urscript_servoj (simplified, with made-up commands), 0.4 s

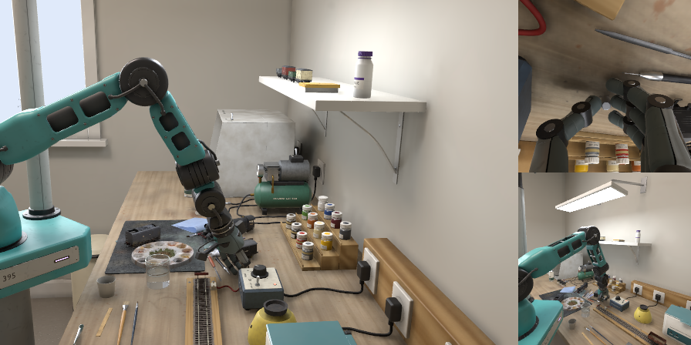R joints -49 57 103 -11 -4 -115, 357 468 23, 12 42 -90, -97 26 -1, 8, tips 0 -11 122, 19 9 122, 0 12 123, -19 9 122. Camera 1089 -433 565, -59 77 -24, 79 61 3
servoj([-0.8469, 0.9948, 1.7974, -0.1926, -0.0670, -2.0100])
rq_move(235)
set_thumb([0.000, -0.011, 0.122])
set_index([0.019, 0.009, 0.122])
set_middle([0.000, 0.012, 0.123])
set_ring([-0.019, 0.009, 0.122])

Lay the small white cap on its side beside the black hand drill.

servoj([-0.8461, 0.9963, 1.7981, -0.1926, -0.0683, -2.0111])
rq_move(238)
